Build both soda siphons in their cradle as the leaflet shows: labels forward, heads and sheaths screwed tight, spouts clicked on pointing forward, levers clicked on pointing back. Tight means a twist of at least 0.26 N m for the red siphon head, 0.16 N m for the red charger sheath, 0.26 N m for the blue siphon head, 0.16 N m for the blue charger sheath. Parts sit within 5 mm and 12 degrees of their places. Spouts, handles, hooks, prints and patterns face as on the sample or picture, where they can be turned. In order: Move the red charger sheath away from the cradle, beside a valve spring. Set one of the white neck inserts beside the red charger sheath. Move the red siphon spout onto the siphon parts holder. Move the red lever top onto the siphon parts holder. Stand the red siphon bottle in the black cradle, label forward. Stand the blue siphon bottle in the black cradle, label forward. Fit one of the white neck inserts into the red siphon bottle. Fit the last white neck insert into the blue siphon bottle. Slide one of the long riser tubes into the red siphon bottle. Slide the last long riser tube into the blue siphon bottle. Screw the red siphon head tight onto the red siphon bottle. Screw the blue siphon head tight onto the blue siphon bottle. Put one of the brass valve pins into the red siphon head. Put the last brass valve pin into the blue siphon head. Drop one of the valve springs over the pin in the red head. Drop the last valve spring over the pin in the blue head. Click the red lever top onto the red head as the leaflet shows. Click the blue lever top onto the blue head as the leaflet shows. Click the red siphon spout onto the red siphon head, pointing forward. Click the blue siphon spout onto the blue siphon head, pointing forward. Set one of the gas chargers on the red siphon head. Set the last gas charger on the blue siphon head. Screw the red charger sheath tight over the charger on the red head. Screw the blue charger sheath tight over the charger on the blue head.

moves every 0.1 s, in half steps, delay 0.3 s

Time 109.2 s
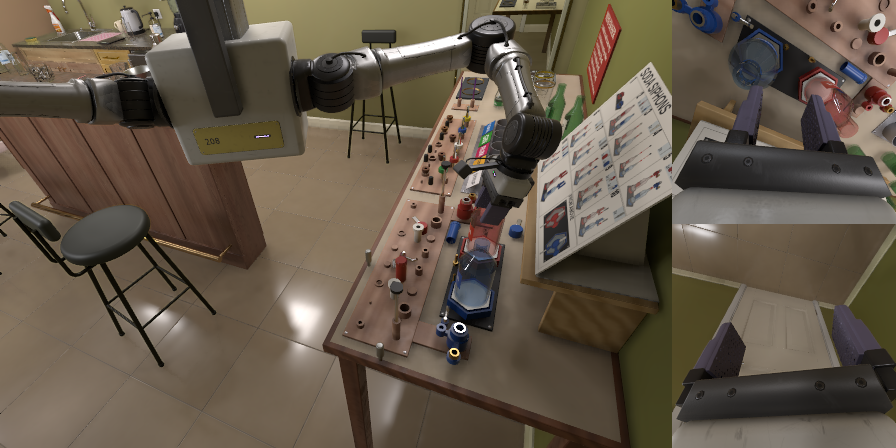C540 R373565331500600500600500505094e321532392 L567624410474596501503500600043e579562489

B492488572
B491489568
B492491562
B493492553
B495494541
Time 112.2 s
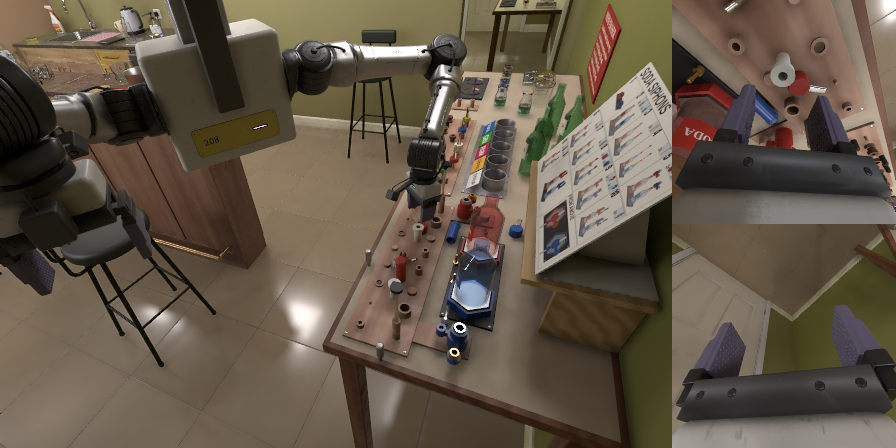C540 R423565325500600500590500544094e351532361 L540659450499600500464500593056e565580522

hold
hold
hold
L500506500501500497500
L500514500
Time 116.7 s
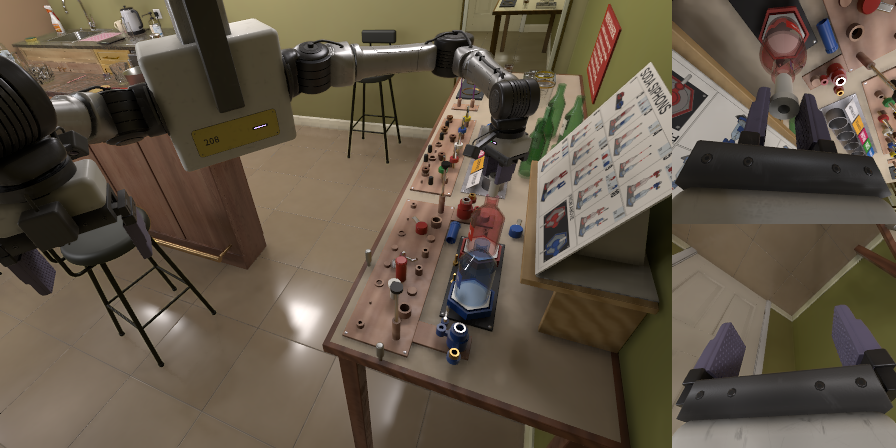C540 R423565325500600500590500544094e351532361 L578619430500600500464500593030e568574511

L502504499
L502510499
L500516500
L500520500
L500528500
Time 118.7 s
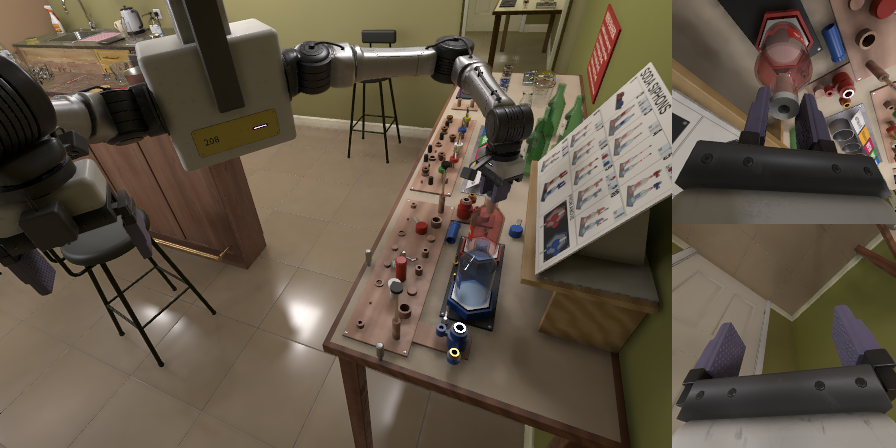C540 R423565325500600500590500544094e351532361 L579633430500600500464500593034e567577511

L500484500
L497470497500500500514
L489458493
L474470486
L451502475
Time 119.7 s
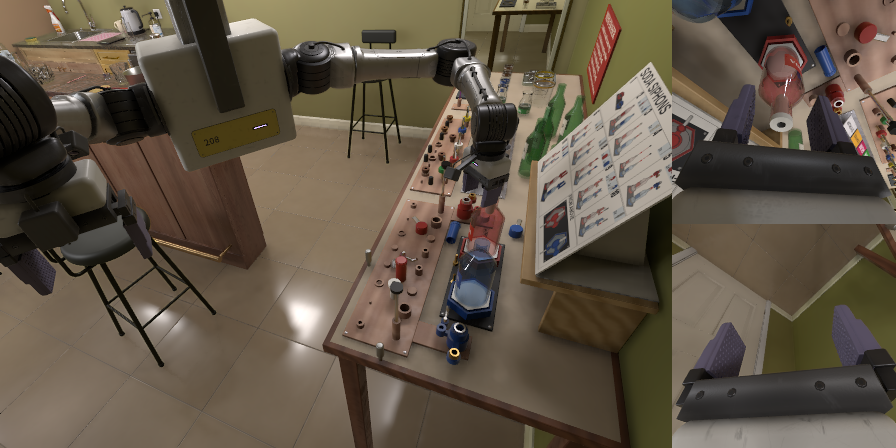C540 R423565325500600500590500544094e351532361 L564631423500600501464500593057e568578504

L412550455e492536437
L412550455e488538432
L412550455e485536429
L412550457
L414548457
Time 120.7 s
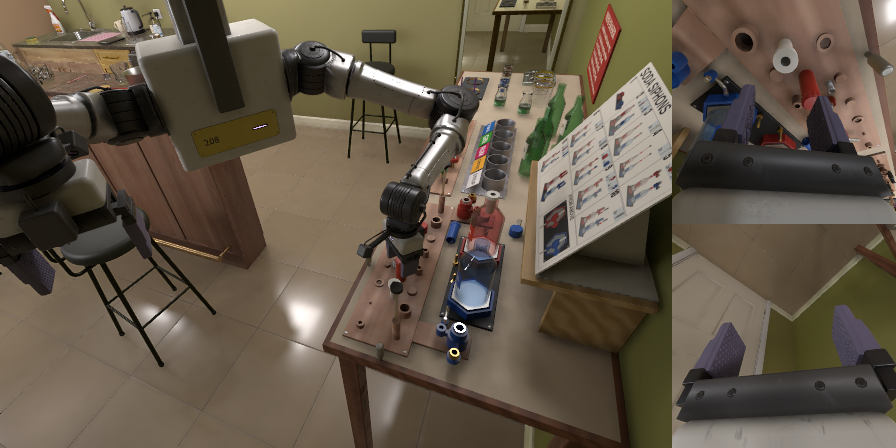C540 R423565325500600500590500544094e351532361 L519657401500600501464500593057e561596471

L500508500
hold
hold
L503506501498500501500
L503514501
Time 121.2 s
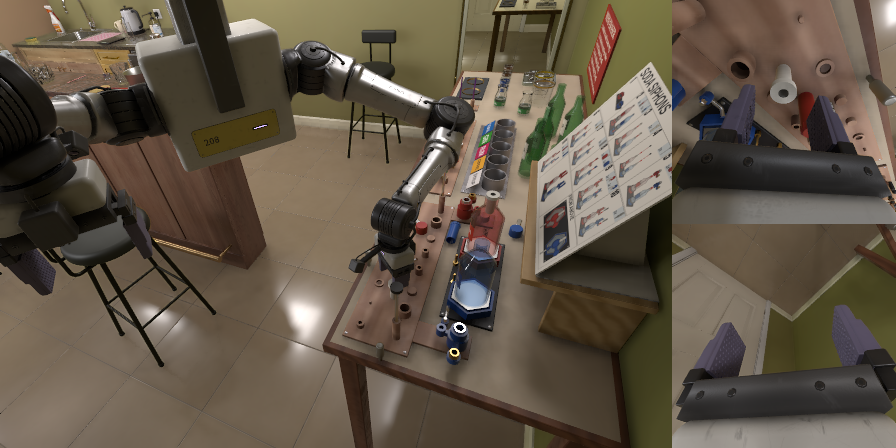C540 R423565325500600500590500544094e351532361 L516664399500600500464500593057e558601467

L503524501e497504499
L500528500
L499524498
L500518500
hold
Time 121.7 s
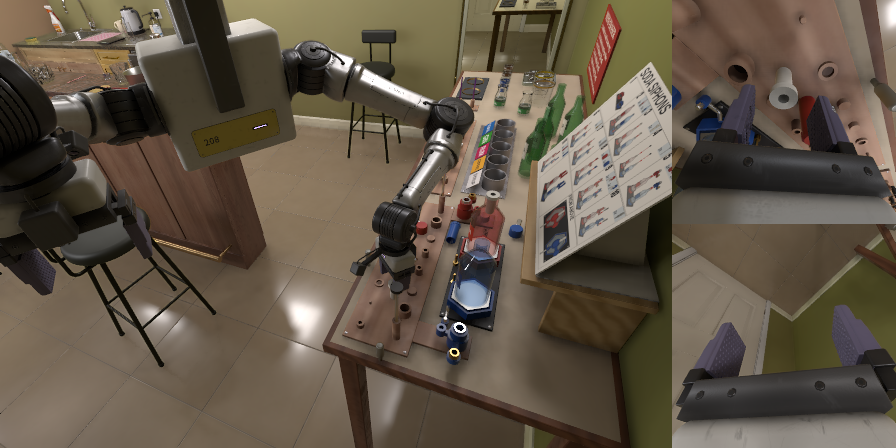C540 R423565325500600500590500544094e351532361 L517668399500600500464500593057e557602467

L500502500
L500500500500500500470
L500500500
hold
hold
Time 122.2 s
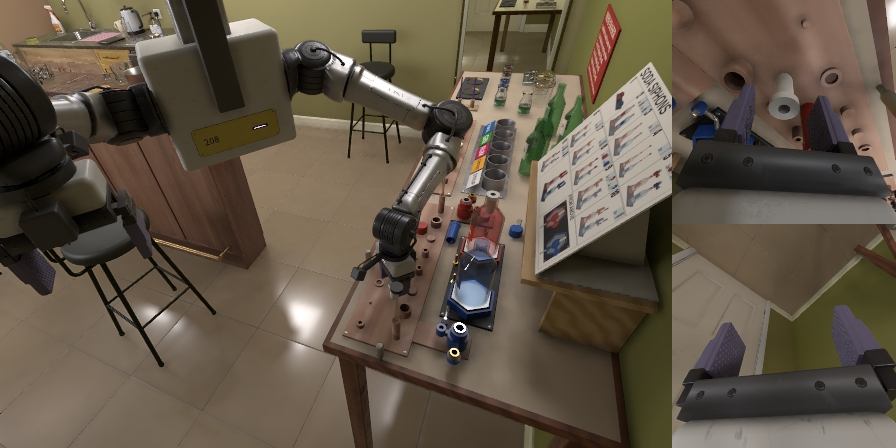C540 R423565325500600500590500544094e351532361 L517671399500600500464500593057e557604467

hold
hold
hold
hold
hold
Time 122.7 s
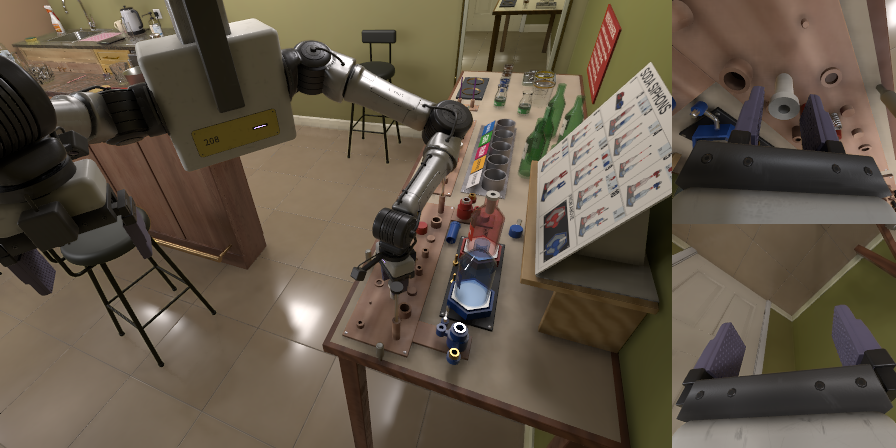C540 R423565325500600500590500544094e351532361 L517671399500600500464500593031e557604467

hold
L500490500
L502478499
L508458497
L514440497
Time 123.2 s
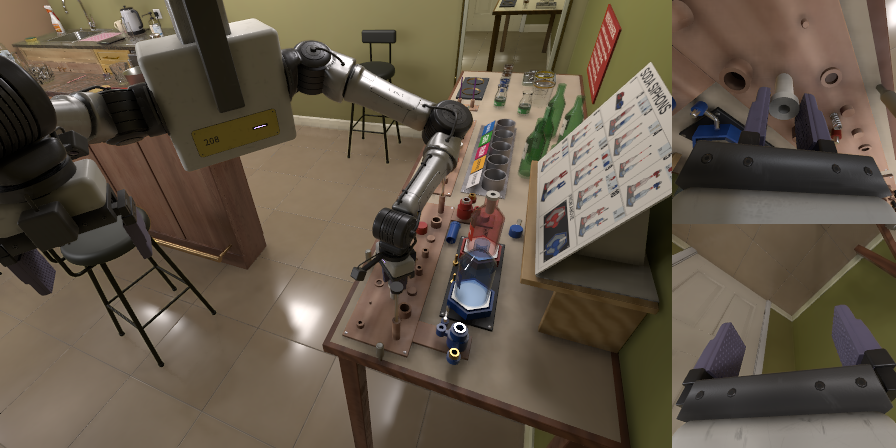C540 R423565325500600500590500544094e351532361 L517671399500600500464500593029e557604467

L533426497
L551418494e523448517
L560414491
L562414490
L560414491
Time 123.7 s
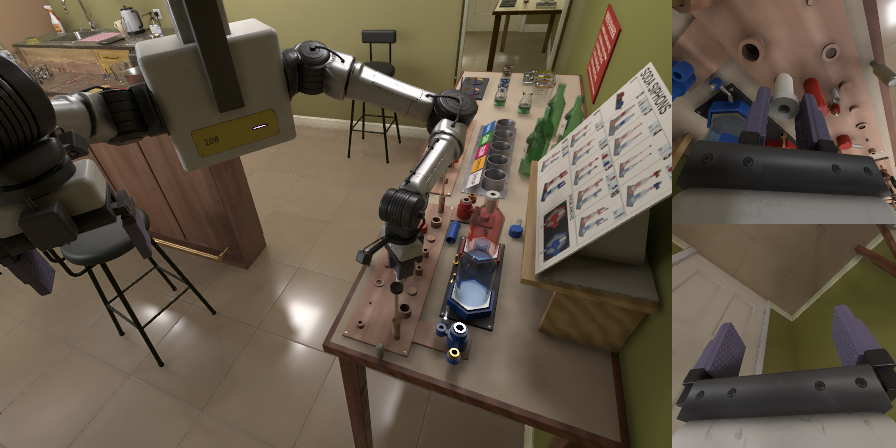C540 R423565325500600500590500544094e351532361 L523653398500600499464500593029e561594470

L560414491
L564414489
L564418489
L565426491
L563436492
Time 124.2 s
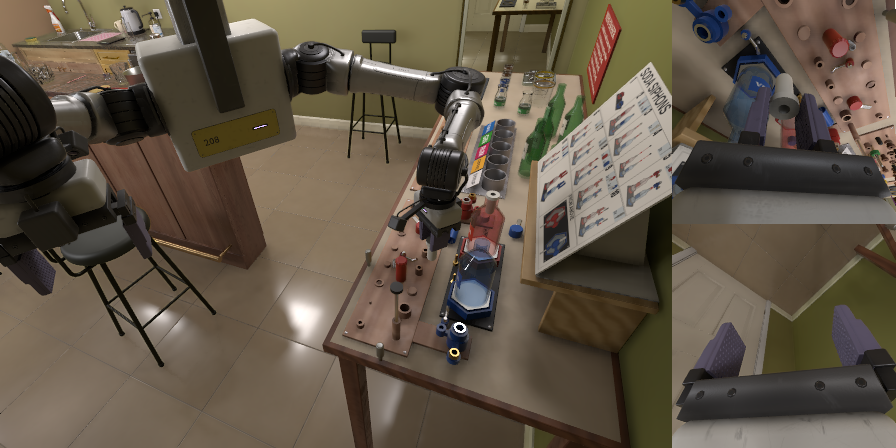C540 R423565325500600500590500544094e351532361 L539632396500600500464500593029e564585473

L555458493500500500500
L546478492
L542502493e500494500
L540516494e500498500
L526522495e499504498
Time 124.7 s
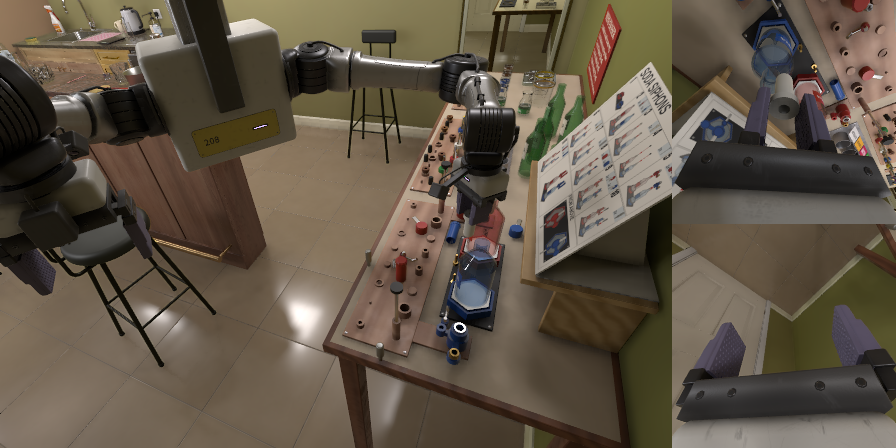C540 R423565325500600500590500544094e351532361 L556615393499600500464500593029e566577474

L510522498e499506498
L502514499
hold
hold
hold
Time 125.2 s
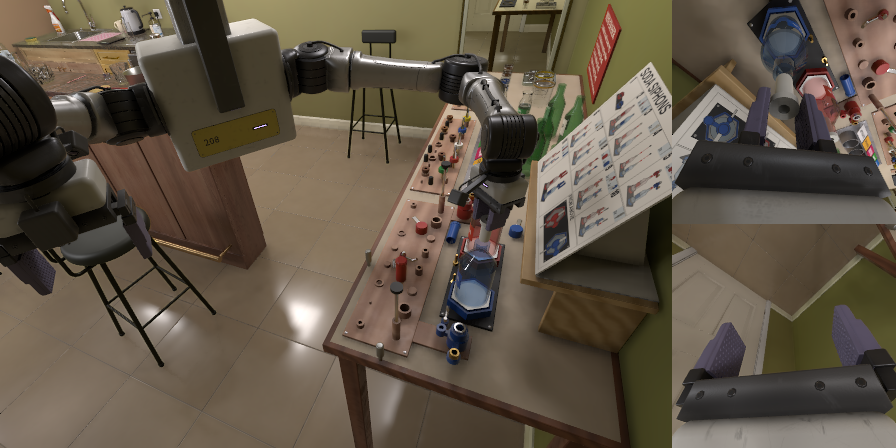C540 R423565325500600500590500544094e351532361 L562619392500600500464500593029e566577474

L497504499
L496508499
L496516499
L498520501
L500528500
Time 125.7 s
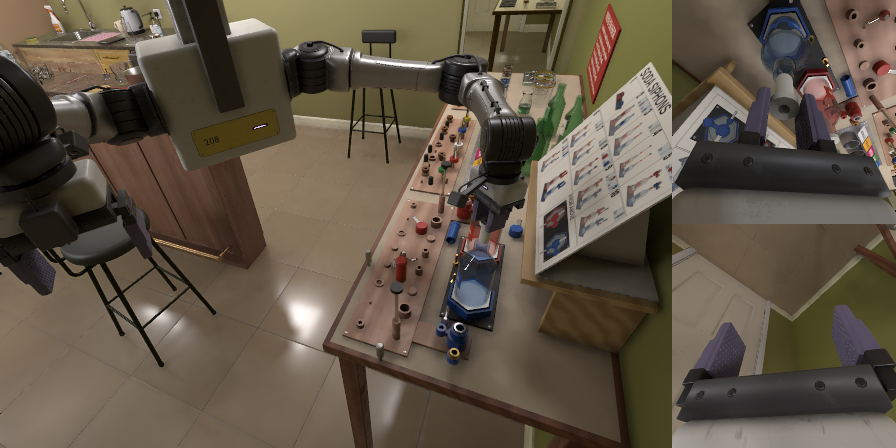C540 R423565325500600500590500544094e351532361 L562620392500600500464500593029e565578474

L500536500
L500538500
L500536500
L500526500
L500516500
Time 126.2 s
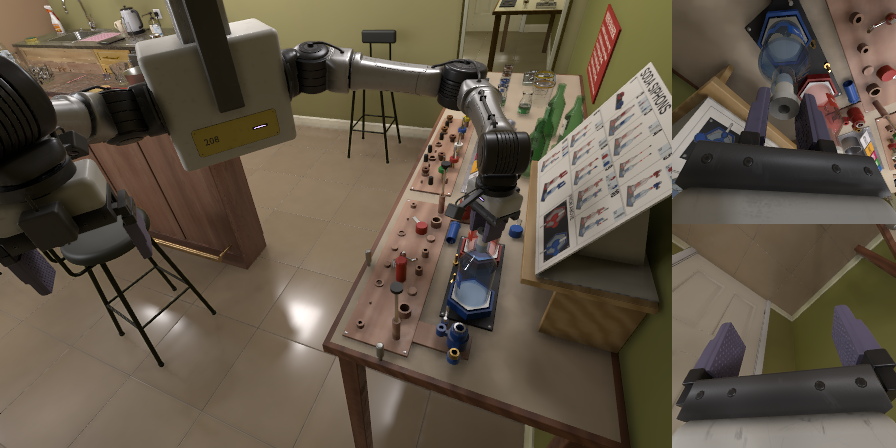C540 R423565325500600500590500544094e351532361 L561629392500600500464500593029e565581474

L500508500
hold
hold
L500500500500500500513
hold
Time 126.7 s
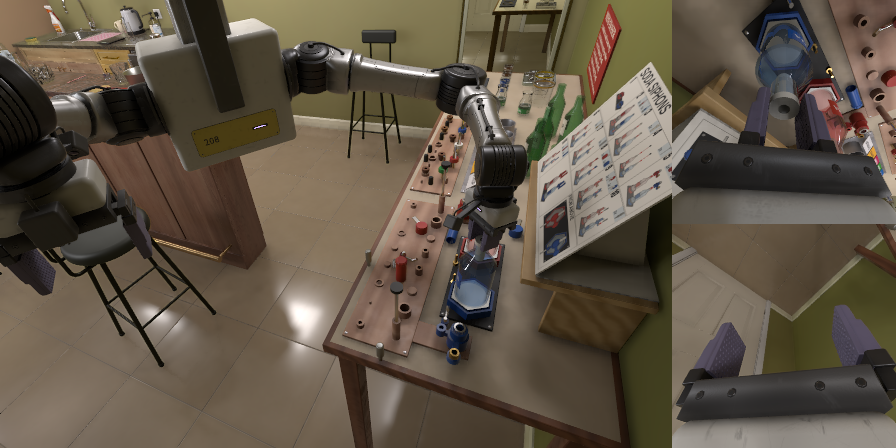C540 R423565325500600500590500544094e351532361 L561633392500600500464500593029e565583474

hold
hold
hold
hold
hold
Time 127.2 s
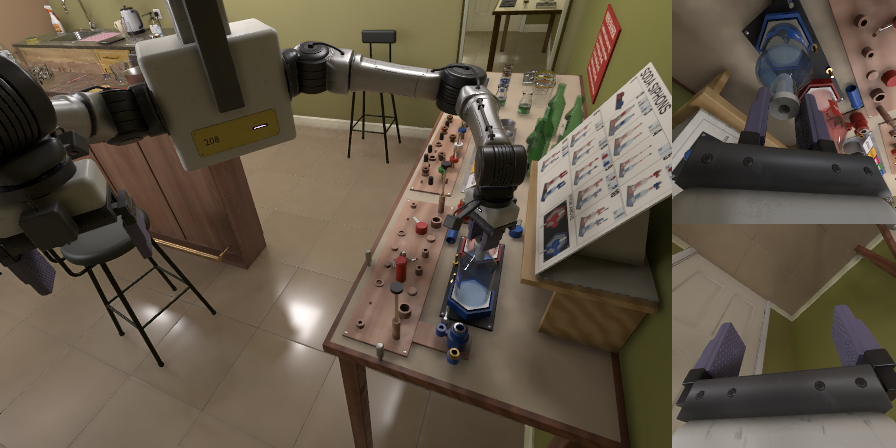C540 R423565325500600500590500544094e351532361 L561633392500600500464500593031e565583474

hold
L500496500
L500486500
L501470504500500500510
L502456510
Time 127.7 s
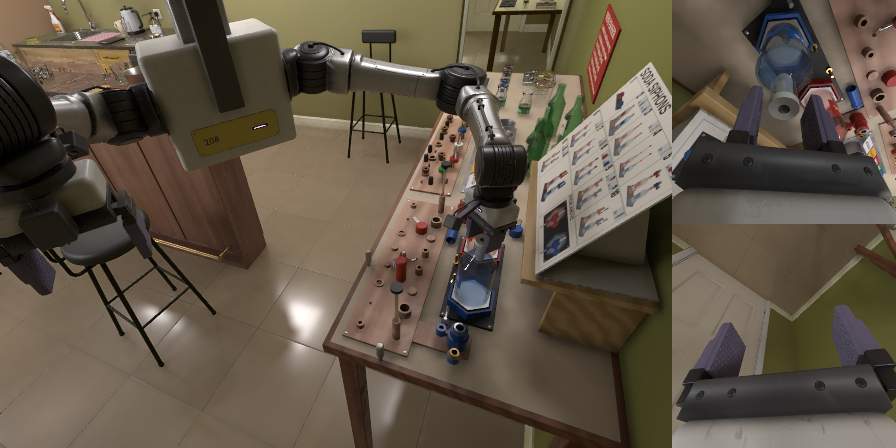C540 R423565325500600500590500544094e351532361 L561633392500600500464500593042e565583474

L500458530
L500472558
L501490585
L502502599e513482600
L502504606e507480602
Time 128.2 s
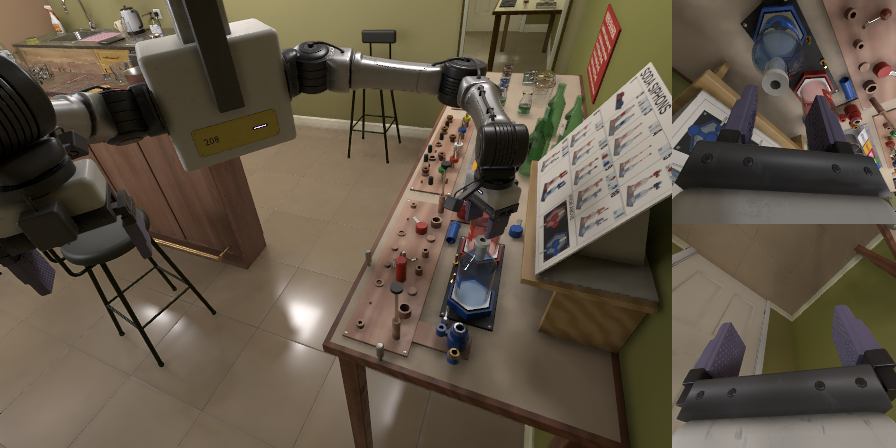C540 R423565325500600500590500544094e351532361 L561624397500600499464501593052e566580477

L501504608
L501506608
L501506608
L502504606
L502504606
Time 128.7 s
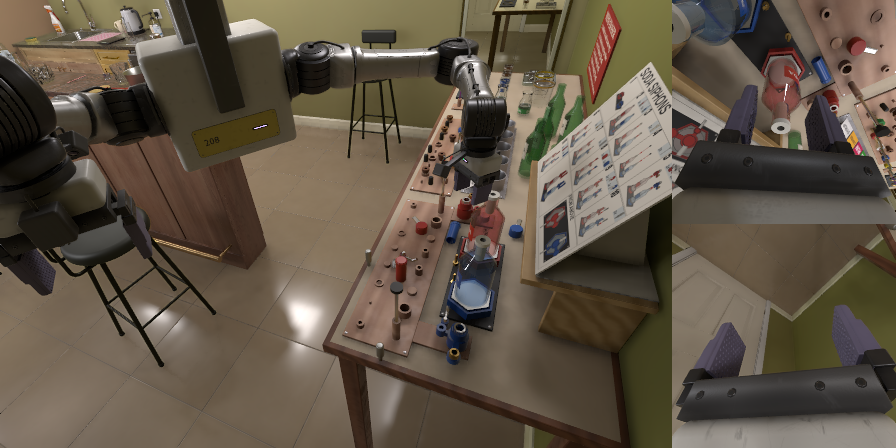C540 R423565325500600500590500544094e351532361 L562624427500600499464501593052e568575509

L501504608
L501506608
L500506606
L501506604
L502512595e448472574
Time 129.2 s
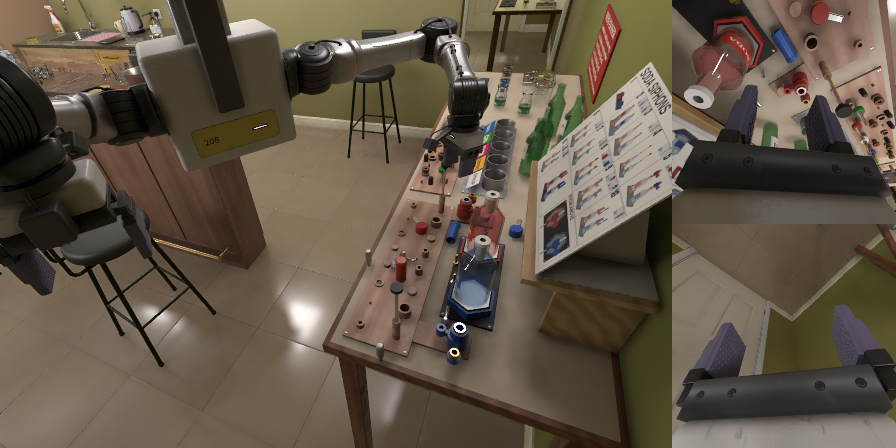C540 R423565325500600500590500544094e351532361 L562625457500600499464501593052e559567538

L502524576e457482558
L500530547
L499528522
L500518506
L501508502
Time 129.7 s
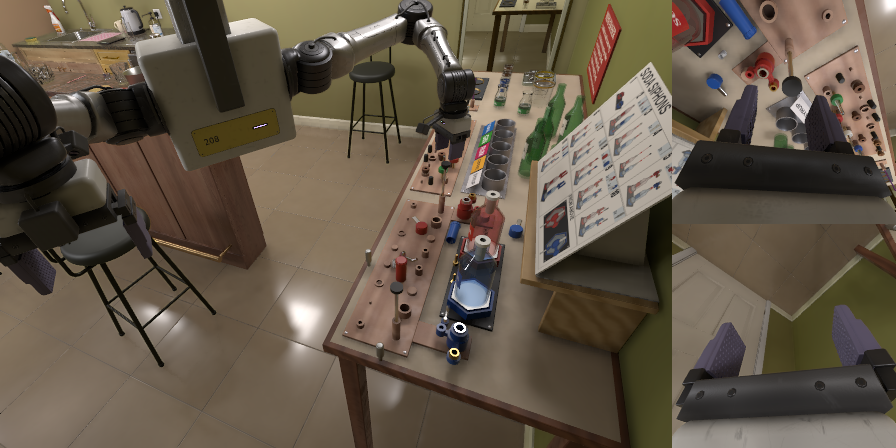C540 R423565325500600500590500544094e351532361 L563630479500600499464500593052e548560556

L500502500
hold
hold
hold
L502508499502500499500
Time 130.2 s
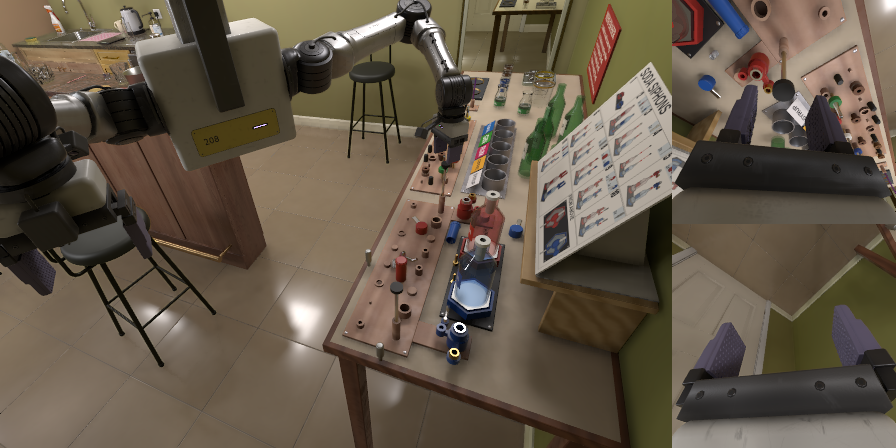C540 R423565325500600500590500544094e351532361 L563633480500600500464500593052e547560556

L502516499
L500524500
L501528502
L501524502
L500518500
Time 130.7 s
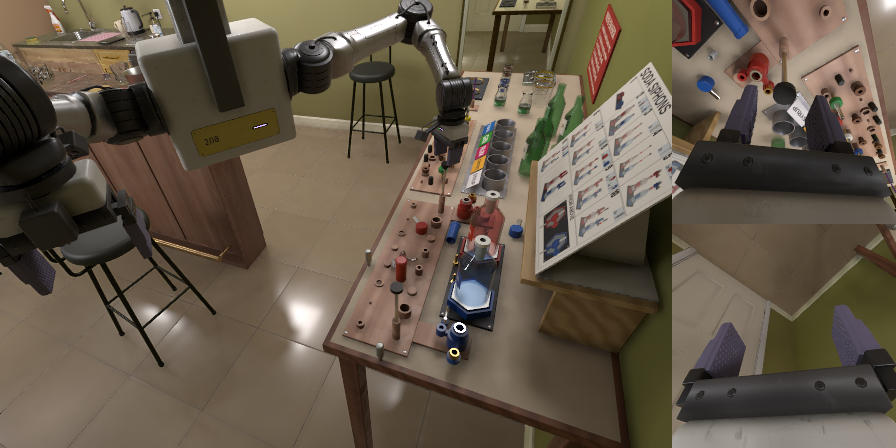C540 R423565325500600500590500544094e351532361 L563636480500600500464500593052e549561555

L500510500
hold
L500500500
L500500500500500500470
hold
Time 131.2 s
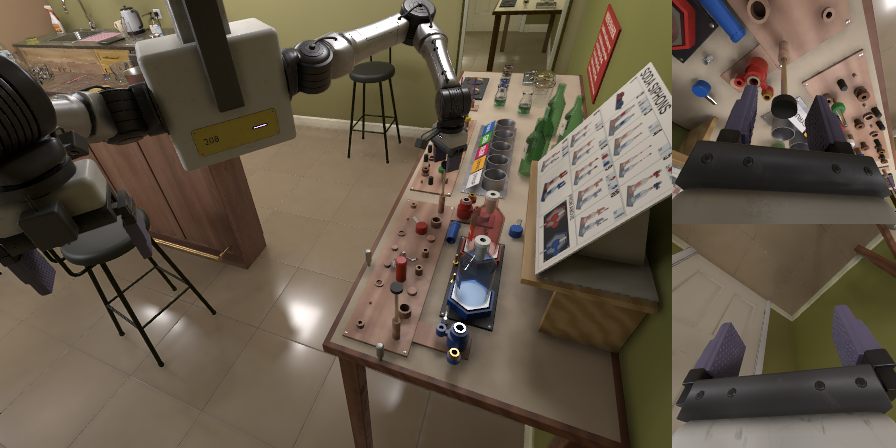C540 R423565325500600500590500544094e351532361 L563640480500600500464500593052e550561554

L500500500
hold
hold
hold
hold
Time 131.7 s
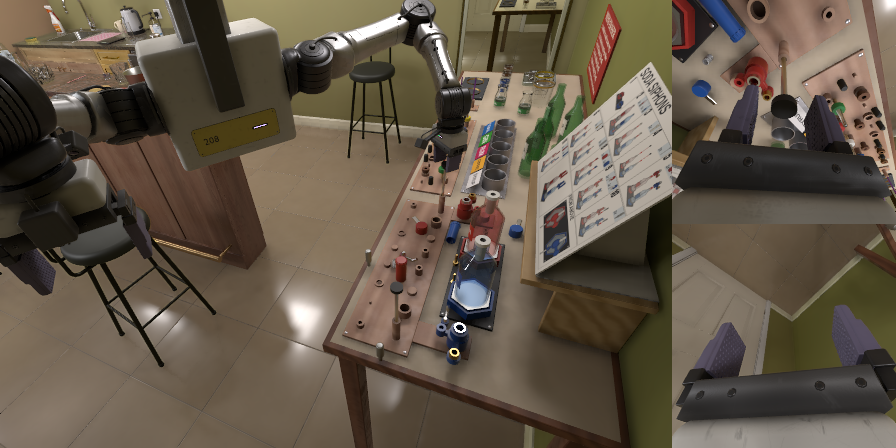C540 R423565325500600500590500544094e351532361 L563640480500600500464500593046e549561554

hold
hold
hold
L500490500
L500478500
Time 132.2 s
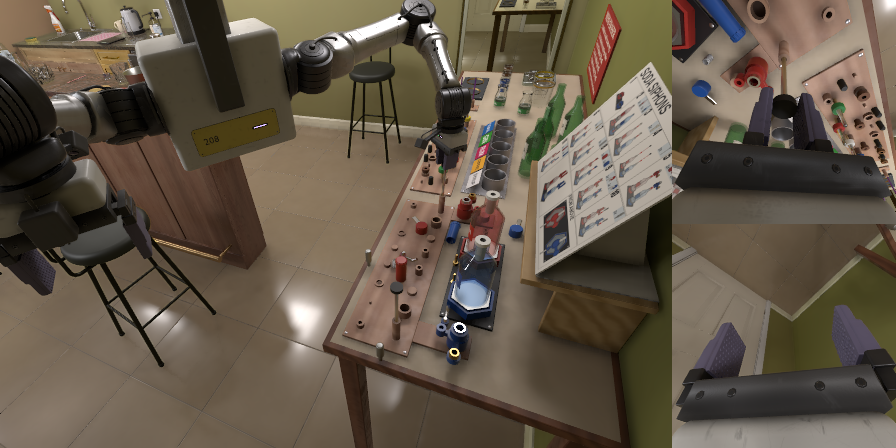C540 R423565325500600500590500544094e351532361 L563640480500600500464500593025e550561554

L500464500
L502450499
L502442499
L499442498e488500515
L501440497e491502510
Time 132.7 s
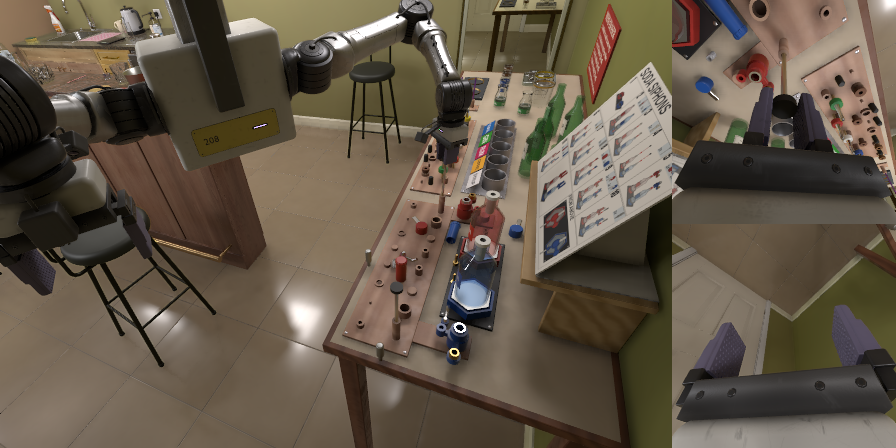C540 R423565325500600500590500544094e351532361 L563632480500600500464500593025e548560556

L504438492e497502503
L509438471e514508486
L517436447
L523440430
L527442422
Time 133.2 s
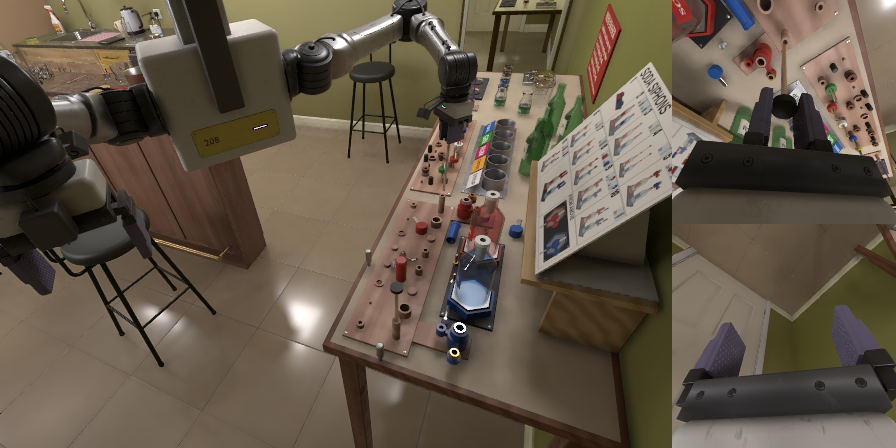C540 R423565325500600500590500544094e351532361 L564615477500600500464500593025e547560557

L525444416
L525444416
L527446416
L527444416
L526446418
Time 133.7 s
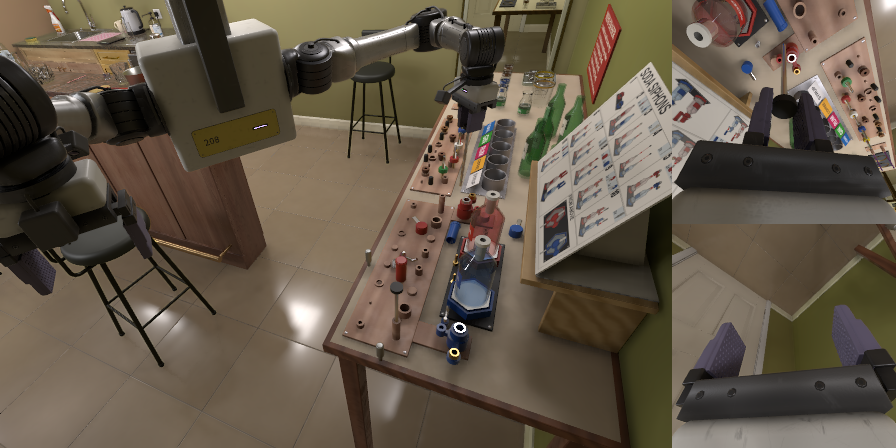C540 R423565325500600500590500544094e351532361 L570601459500600500464500593025e558565541

L525448423
Re498500501 L523462430e516498415
L519480442e510494435
L510498464
L505512485
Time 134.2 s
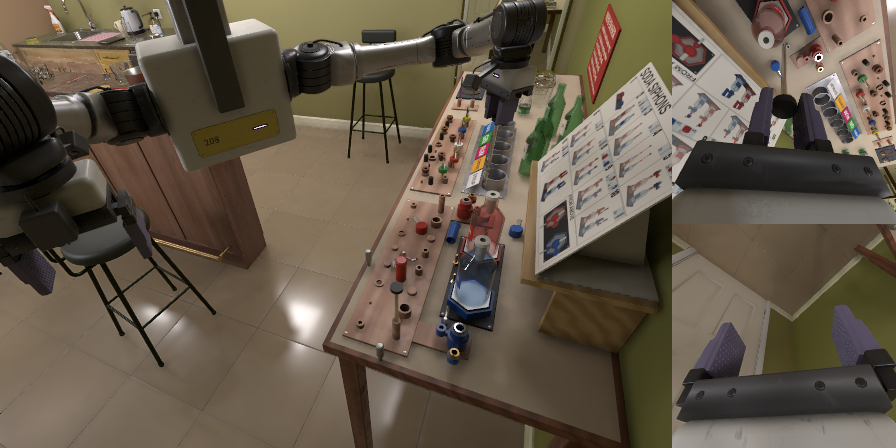C540 R423565325500600500590500544094e351532361 L577585435500600501464499593025e568569510

L501512497
L500506500
hold
hold
L499504503
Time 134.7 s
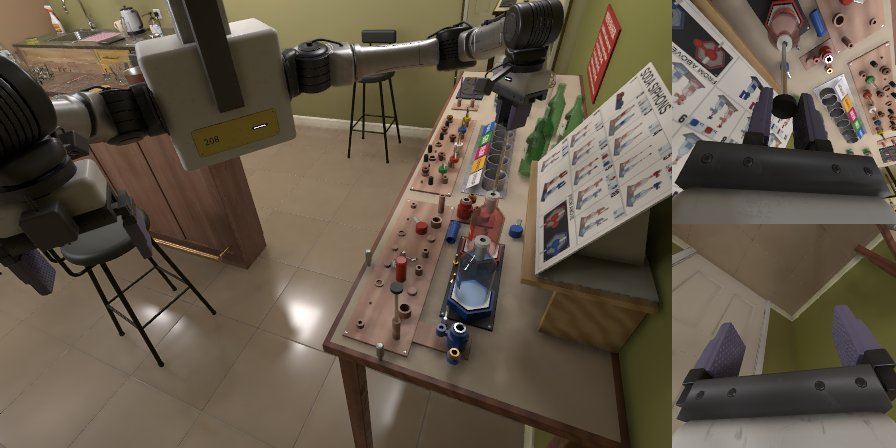C540 R423565325500600500590500544094e351532361 L579586430500600500464500593025e568569505

L497508503
L499514503
L501520502
L500536500
L500550500
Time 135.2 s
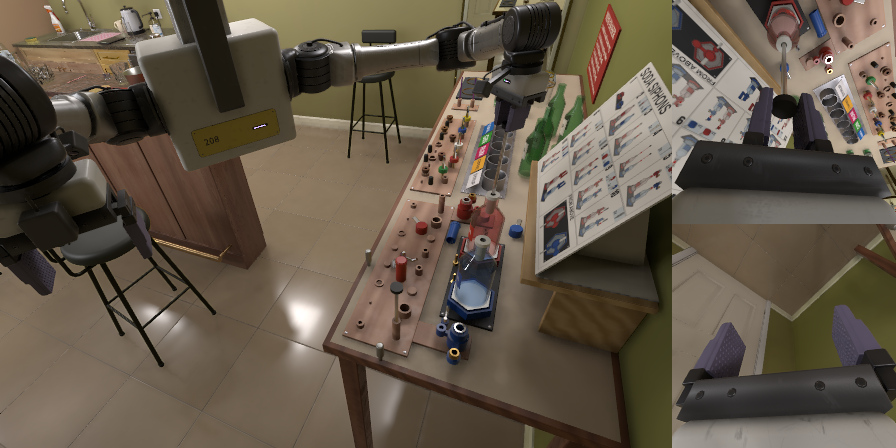C540 R423565325500600500590500544094e351532361 L579588430500600500464500593025e568570506

L498560501
L500564500
L500564500
L500562500
L500564500
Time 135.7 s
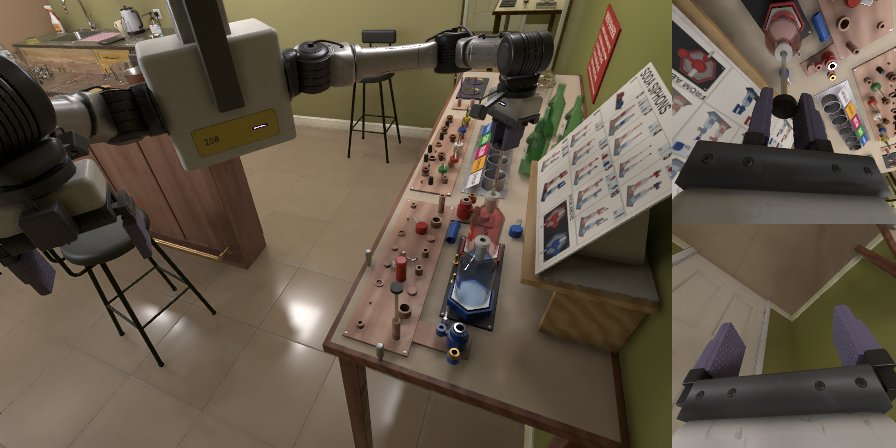C540 R423565325500600500590500544094e351532361 L579602430500600501464499593025e568573509

L500564500
L498562501
L500562500
L500556500
L500548500
